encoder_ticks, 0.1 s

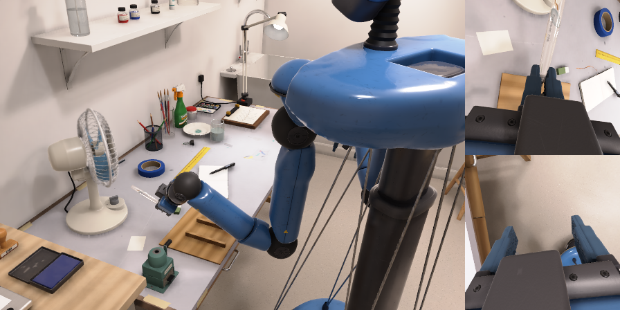R joints 34 -9 139 0 -105 22, 364 -410 861, 36 -24 -90, -80 -57 -16, 80. L joints 53 -5 136 35 -98 1, 403 430 911, 72 0 -69, 42 -79 44, 10. Torso joints 584. Base. Camera -541 880 1660, 70 -53 -48, -60 -80 2
2440,1950,3631,2049,856,2300,80,2648,1994,3599,2449,936,2055,10,584,0,0,2048

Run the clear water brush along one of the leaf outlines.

2440,1950,3631,2049,856,2299,80,2648,1993,3600,2449,936,2055,0,584,0,0,2048
